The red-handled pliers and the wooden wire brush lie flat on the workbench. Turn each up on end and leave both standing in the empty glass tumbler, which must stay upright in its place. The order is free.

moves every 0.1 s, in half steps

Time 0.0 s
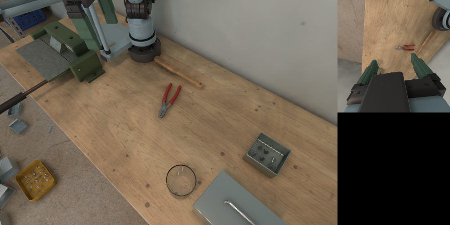C556 R458568349508600497519502598094

R500500500500500500460
R504506504499494501500
R510514510499484504500
R520528519497468509500
R532544530496452513500
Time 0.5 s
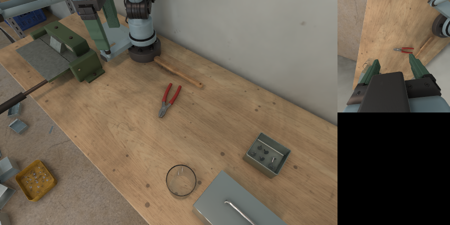C556 R461573351504600496503504600076

R543554539495438514500
R548558543495432514500
R550562546495428517500
R550562546495428517500
R550562543495428517500
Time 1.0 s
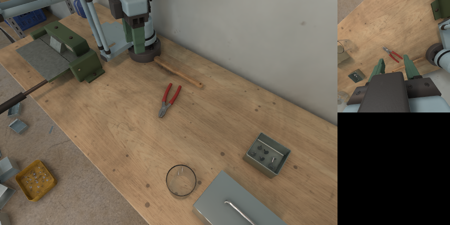C556 R473588362493599490445505583054

R550562543493428516500
R550562543493428516500
R550562543495428517500
R552564541495428517500
R552564541495428517500
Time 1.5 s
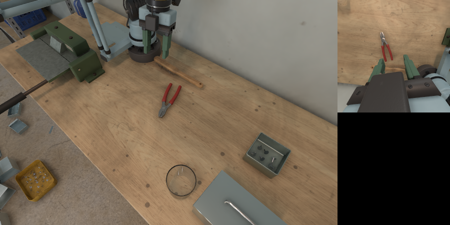C556 R486604373488597478406496533054

R550564540495428517500
R550564540495430517500
R552566538496428516500
R552568538496428516500
R550568537495428514500
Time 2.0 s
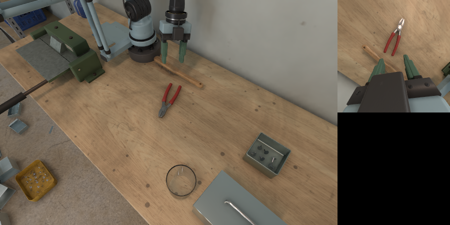C556 R499621383492594466406481472054

R549570536493430516500
R546566530495434514500
R539556526496442513500
R529542519499458510500
R519528512499474507500
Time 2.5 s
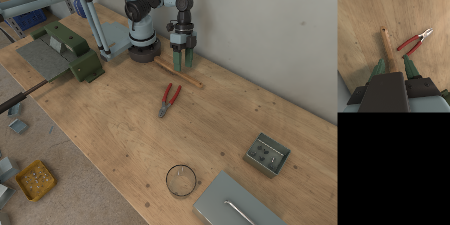C556 R508635389499591460431470434054

R510516507500486503500
hold
hold
hold
R500512494
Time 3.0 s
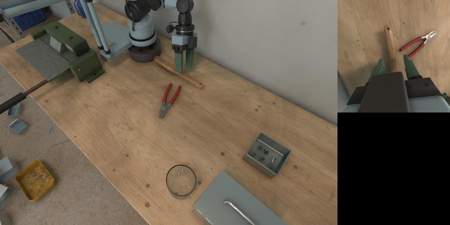C556 R509637390500591459436469430054

R498526490
R500538486
R501542487500500500482
R501536490
R500522494
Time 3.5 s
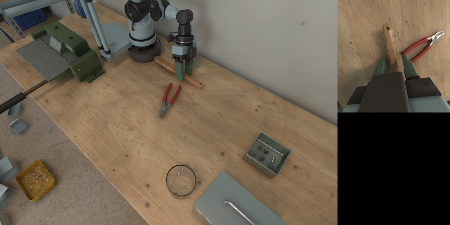C556 R509646387500591459436469430040

R500510497
hold
hold
R500500500500500500464
hold
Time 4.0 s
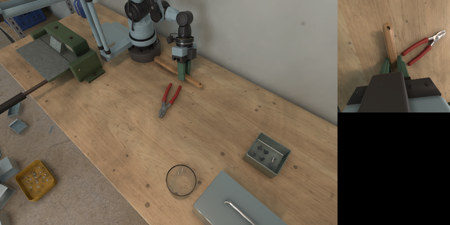C556 R509646387500591459436469430021

hold
hold
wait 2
R500490497
R500476494
R501454482491504497500
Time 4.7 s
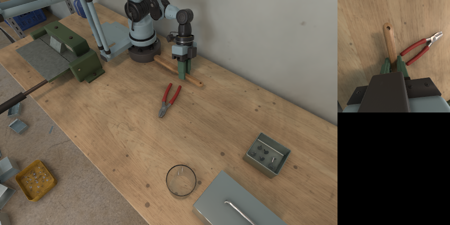C556 R509643386501591459436469430021

R502434463481508493500
R504420438469512489500
R505416419461514485500
R506416406457516484500
R506420398457516484500
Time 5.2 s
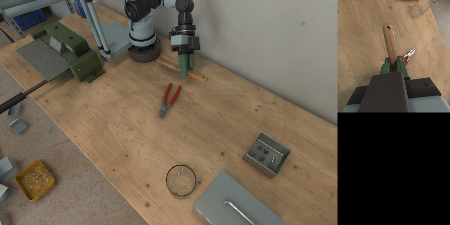C556 R510623368504575434424459449021

R506424392454518484500
R506428392454518484500
R505430391454518484500
R503432390456518483500
R502436391457518484500
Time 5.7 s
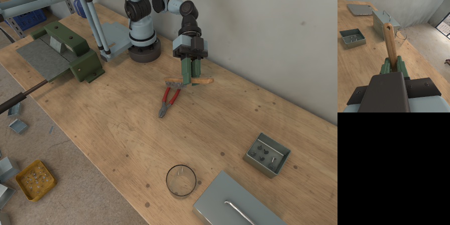C556 R512605341501545411412458478021

R502438391457516484500
R502440388457516484500
R499442391457518484500
R498446393457518484500
R498450395457516484500
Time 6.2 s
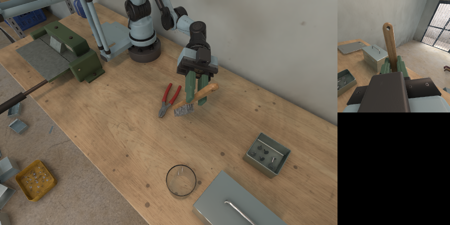C556 R512591313491511401406467505021

R495452395457516484500
R494456397459516485500
R491462400461516485500
R488470408463514487500
R484480424469512489500
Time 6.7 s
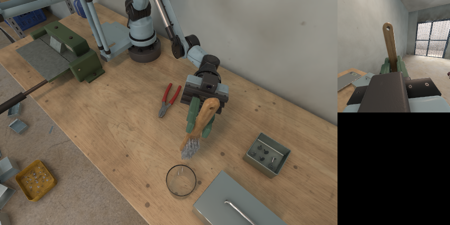C556 R510580288477479405405485526021

R485488438476510491500
R485496461484506493500
R490502476489504495500
R491504489
hold
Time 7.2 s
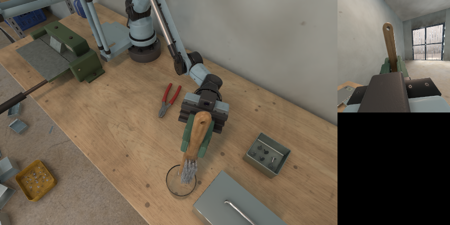C556 R507580280472470409405493532021

hold
hold
R501510499
R501522499
R500540500501500501500
R500554500
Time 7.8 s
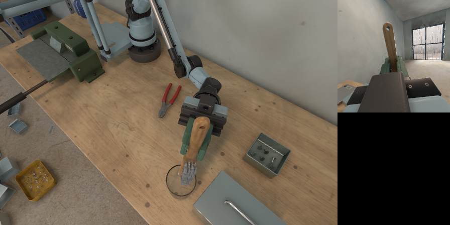C556 R507584280472471409405492532021

R501560499
R501560499
R503554500
R503548500
R503540500
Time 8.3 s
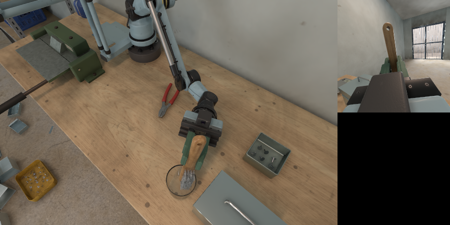C556 R507598280472471409405492532021

R503532500
R503522500
R501512499
hold
hold
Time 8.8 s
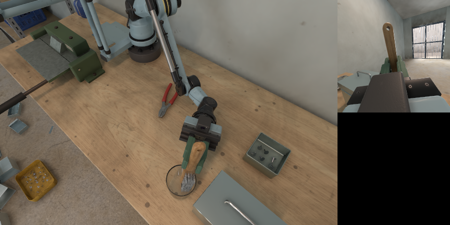C556 R508603280472471409405492532021

R500500500
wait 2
R500500500
R500504500
R500508500
R500508500
R500500500
hold
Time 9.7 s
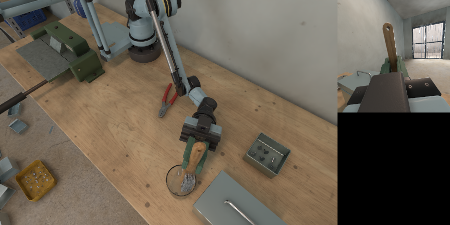C556 R508604280472471409405492532021

hold
hold
hold
hold
R500500500500500500520
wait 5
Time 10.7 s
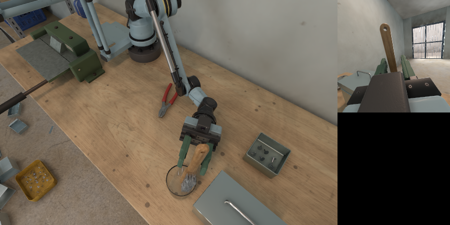C556 R508604280472471409405492532041

R502498504
R505496513
R508494527
R512490542500500500503
R514486546
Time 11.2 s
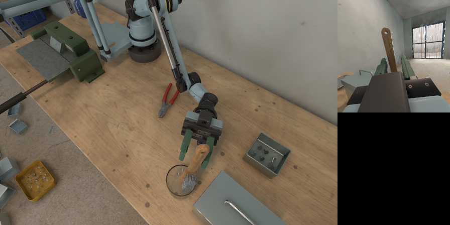C556 R509603285472471409405492531041

R512488539
R508494524
R503498511500500500503
hold
hold
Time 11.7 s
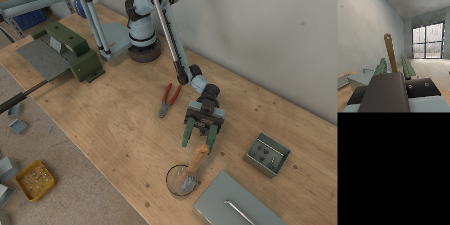C556 R511601291472471408405492531044

hold
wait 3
R503506511506500497500
R506514525514500494500
R505526552524500490500
R500538572534502485540
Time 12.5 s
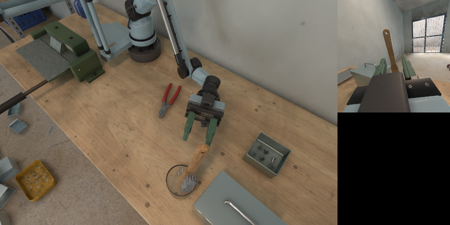C556 R512605298471483406405493531044

R493546585541502484540
R489550589545502482540
R485552594546502481540
R482552594546502481536
R479552594545502482500
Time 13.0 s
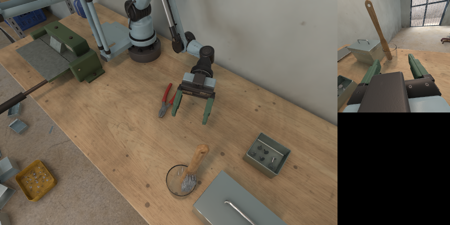C556 R509616319470521407405496530079

R479552594545504482500
R478550595546504481500
R477550597546504481500
R477550597548504482500
R475550595546504483500
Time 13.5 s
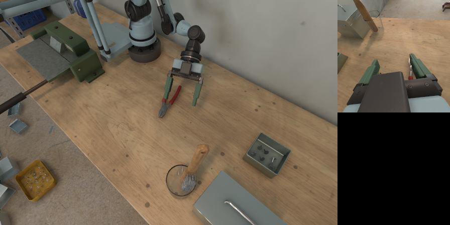C556 R503629343474559424405499531087

R474548597546504483500
R474546597545506482500
R478540587541506484500
R480532570534504488500
R486522550524502492500
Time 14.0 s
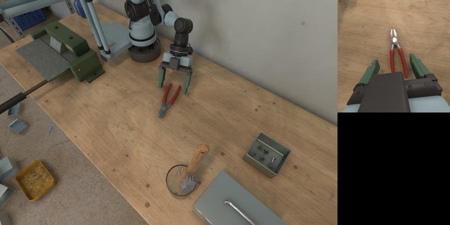C556 R496640367483586452406500534087

R491514530515502495500
R496506513
R499502504
hold
hold
hold
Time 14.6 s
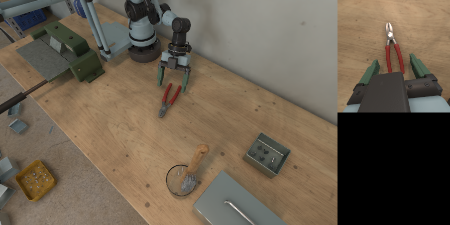C556 R496642370483589457406500535087

R498510496
R497520492
R497530489
R497532489500502500482
R497526492
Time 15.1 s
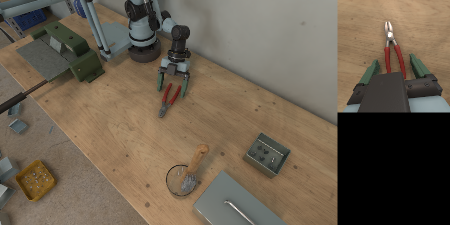C556 R495647368483588457406500535087

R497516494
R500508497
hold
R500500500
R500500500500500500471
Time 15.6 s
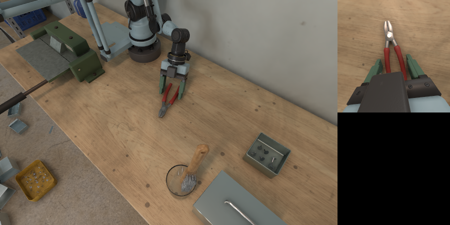C556 R495649367483589457407500536062

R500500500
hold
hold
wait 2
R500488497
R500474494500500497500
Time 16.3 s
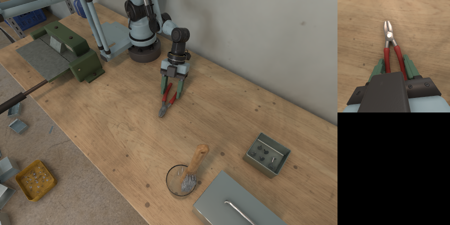C556 R495648367483589457407500536054

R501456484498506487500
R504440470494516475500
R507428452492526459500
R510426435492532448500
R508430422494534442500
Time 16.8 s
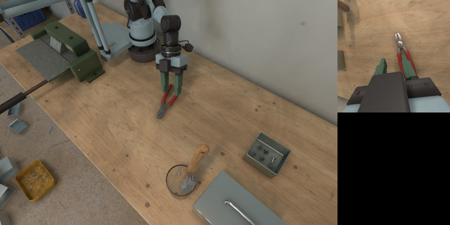C556 R497632356503589455420529552040

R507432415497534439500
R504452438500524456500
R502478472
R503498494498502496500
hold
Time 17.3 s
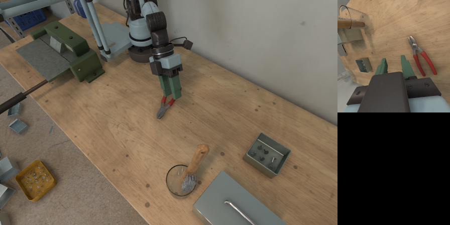C556 R497624346519587454437547562040

hold
hold
R500506511500496506540
R501514525499492516540
R500524550499486530540
